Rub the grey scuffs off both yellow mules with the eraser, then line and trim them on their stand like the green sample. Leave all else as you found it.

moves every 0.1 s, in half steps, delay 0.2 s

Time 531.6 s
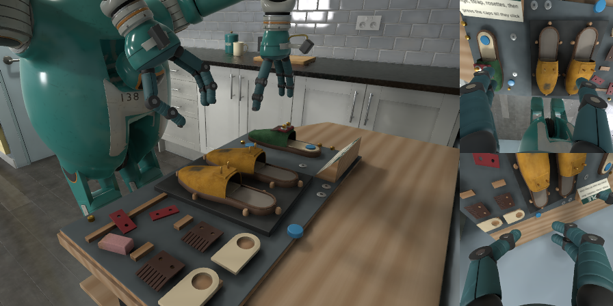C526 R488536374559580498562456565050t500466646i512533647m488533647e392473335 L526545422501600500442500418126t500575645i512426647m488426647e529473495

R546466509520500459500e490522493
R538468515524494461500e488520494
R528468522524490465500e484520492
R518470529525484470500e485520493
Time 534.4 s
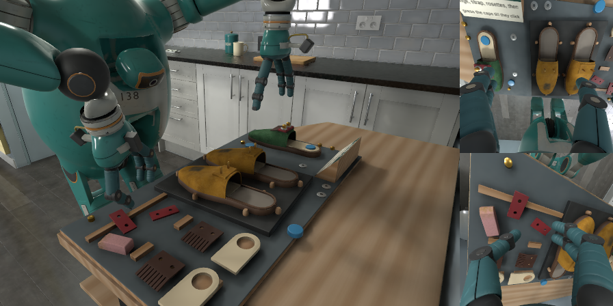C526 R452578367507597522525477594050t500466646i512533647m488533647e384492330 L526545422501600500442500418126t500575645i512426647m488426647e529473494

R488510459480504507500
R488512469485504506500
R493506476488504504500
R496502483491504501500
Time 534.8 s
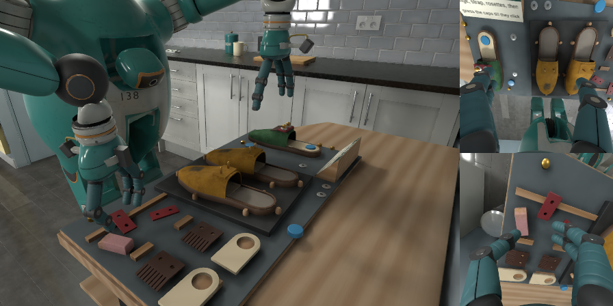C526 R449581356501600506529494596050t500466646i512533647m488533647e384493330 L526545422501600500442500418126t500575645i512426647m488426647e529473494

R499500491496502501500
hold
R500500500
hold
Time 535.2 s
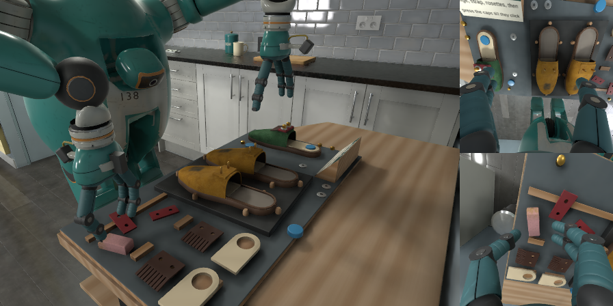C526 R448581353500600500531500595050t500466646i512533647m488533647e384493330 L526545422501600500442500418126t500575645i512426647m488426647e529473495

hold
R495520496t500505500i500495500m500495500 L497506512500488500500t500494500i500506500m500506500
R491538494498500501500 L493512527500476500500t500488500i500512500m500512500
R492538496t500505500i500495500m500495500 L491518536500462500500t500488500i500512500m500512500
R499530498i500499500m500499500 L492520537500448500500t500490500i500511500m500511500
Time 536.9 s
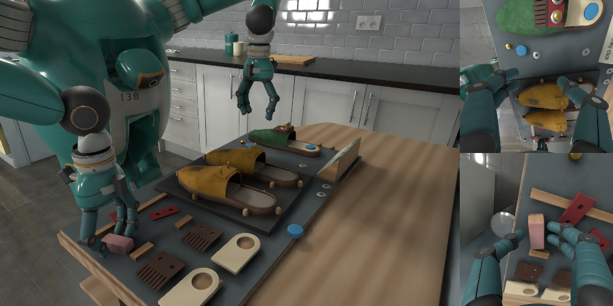C526 R447591352500600500531500595036t500473645i512526646m488526646e386498329 L519564451500600500581500441059t500541646i512465647m488465647e530474517

L491548539501440502500t500497500i500501500m500501500
L491552536500446500500t500498499i500502499m500502499
L493550525500464500500t500495500i500503500m500503500
L496546515500480500500t500499500i500501500m500501500e507518495
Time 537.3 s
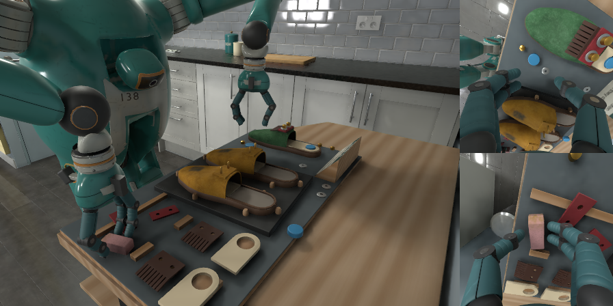C526 R447591352500600500531500595036t500473645i512526646m488526646e386498329 L517575460500600500598500483053t500537646i512467647m488467647e530478522

L499532508t500496500i500503500m500503500
L500518503500498500500t500499500i500498500m500498500
L498508501
hold
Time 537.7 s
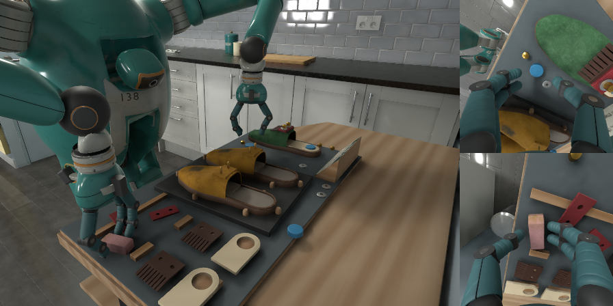C526 R447591352500600500531500595036t500473645i512526646m488526646e386498329 L516582462500600500600500492048t500534645i512469646m488469646e531481521

L500500500
hold
Rt500504500i500497500m500497500
Rt500512500i500489500m500489500
hold
Rt500502500i500498500m500498500
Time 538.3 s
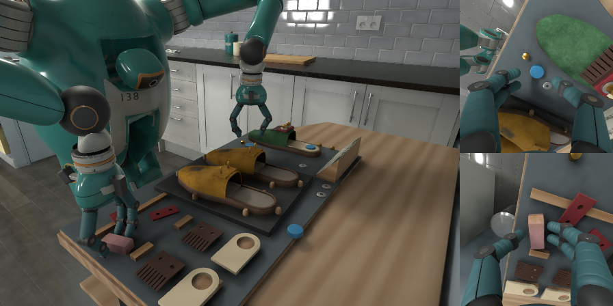C526 R447591352500600500531500595033t500474645i512524646m488524646e386498329 L516583462500600500600500492050t500534645i512467646m488467646e531481521

Rt500509496i500494497m500494497
Rt500519491i500487494m500487494
Rt500525487i500481492m500481492
Rt500523489
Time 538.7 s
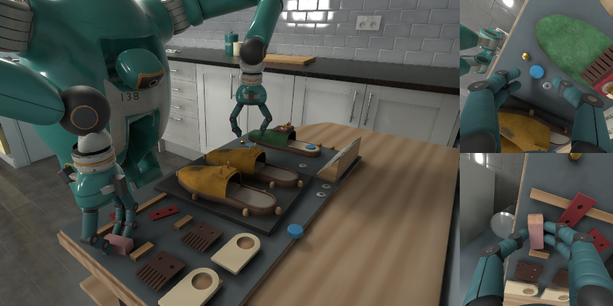C526 R447591352500600500531500595020t500481645i512518646m488518646e386498329 L516583462500600500600500492050t500534645i512467646m488467646e531481521

Ri500481493m500481493
hold
hold
R504480509
R512462521500498500500
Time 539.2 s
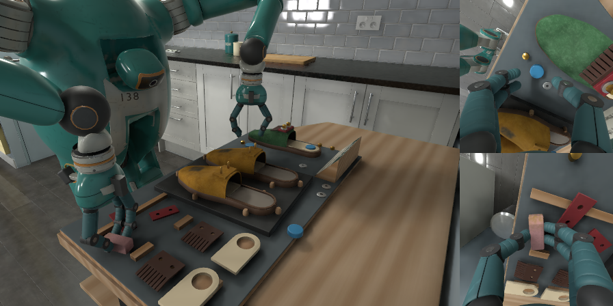C526 R447591352500600500531500595016t500484644i512517645m488517645e386498329 L516583462500600500600500492050t500534645i512467646m488467646e531481521

R525454541500488500500
R538454564499474498500
R549460583499464498500
R555468591499456498500e587496512
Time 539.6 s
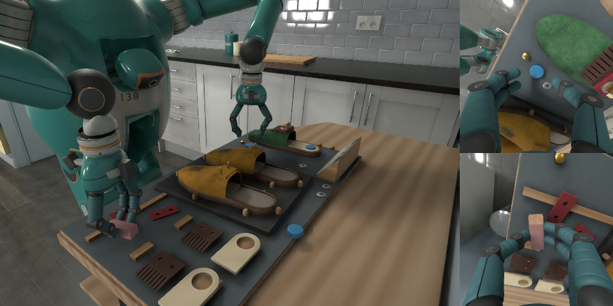C526 R451583359500600499524501597016t500484644i512517645m488517645e391495330 L516582462500600500600500492050t500534645i512467646m488467646e531481521

R556474595499452498500e596496520
R556478595499450498500e599498528
R557482597499450498500
R556486595498450497500 L500502500
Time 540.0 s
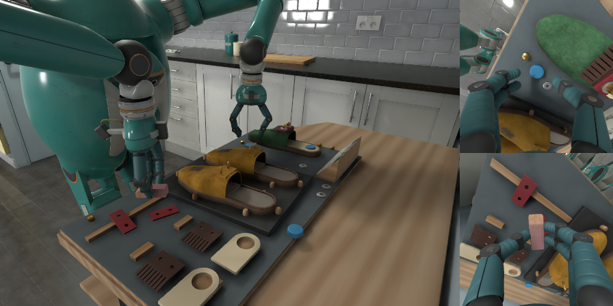C526 R463576379502600498490502600016t500484644i512517645m488517645e411494334 L516582462500600500600500492050t500534645i512467646m488467646e531481521

R557488597498448497500
R557490597496448498500
R555494598496448498500e593498569
R554496597496448498500
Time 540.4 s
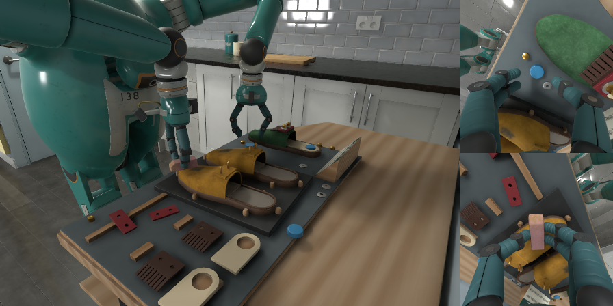C526 R476573400504600497453504588016t500484644i512517645m488517645e433496345 L516583462500600500600500492050t500534645i512467646m488467646e531481521

R552500586496454498500
R546504578496460498500
R536508560499470498500
R527510545499480498500
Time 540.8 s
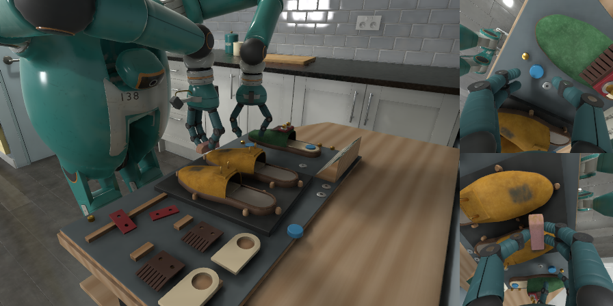C526 R487573420506600496424507564016t500484644i512517645m488517645e450497361 L516583462500600500600500492050t500534645i512467646m488467646e531481521

R519516526499490498500
R511522512
R505520504
R502512499
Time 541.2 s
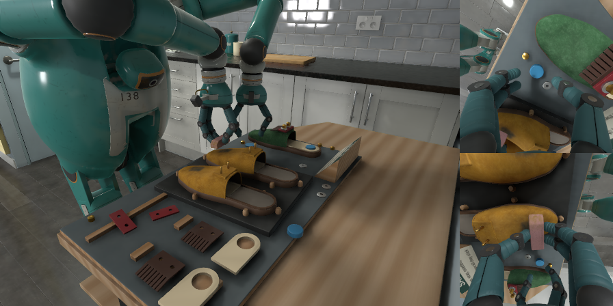C526 R493576428507600495416508554016t500484644i512517645m488517645e455499368 L516583462500600500600500492050t500534645i512467646m488467646e531481521

hold
hold
R500500500
hold
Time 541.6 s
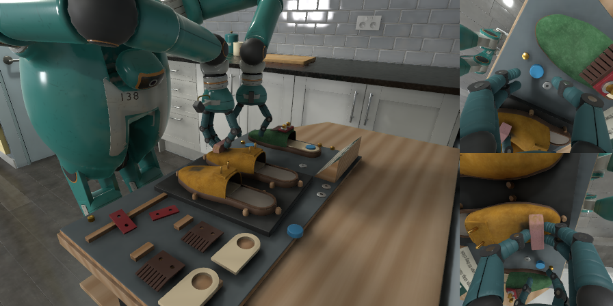C526 R493578428507600496416508554016t500484644i512517645m488517645e455500368 L516583462500600500600500492050t500534645i512467646m488467646e531481521

R503500498
R513500488
R520502480
R493510497
R470514516
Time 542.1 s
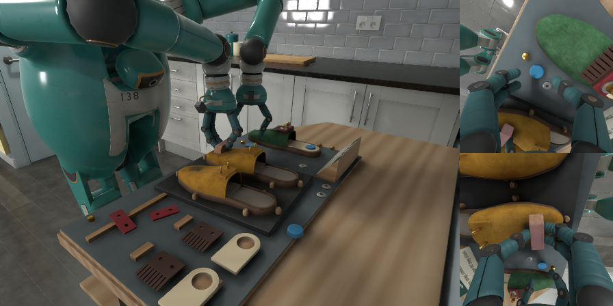C526 R496578427507600496416508554016t500484644i512517645m488517646e454501367 L516582462500600500600500492050t500534645i512467646m488467646e531481521

R492506503
R524496483
R507504493t500520491m500480492
R474512516
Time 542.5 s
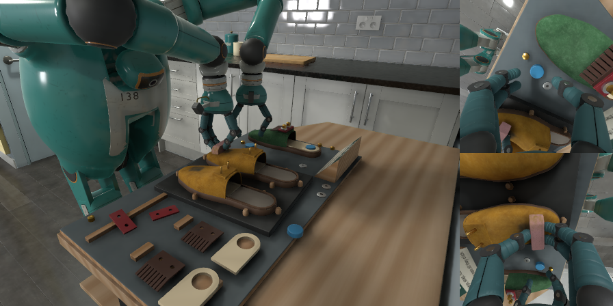C526 R495578427507600496416508554016t500484644i512518646m488518646e454501367 L516583462500600500600500492050t500534645i512467646m488467646e531481521

R492506506
R524496483
R507504493
R474512516
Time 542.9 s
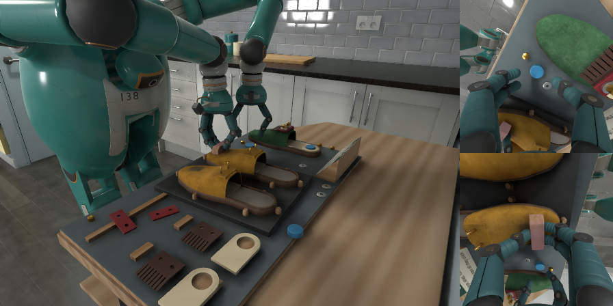C526 R495578427507600496416508554016t500484644i512518646m488518646e454501367 L516583462500600500600500492050t500534645i512467646m488467646e531481521

R492506506
R524498483
R507504493
R476512515
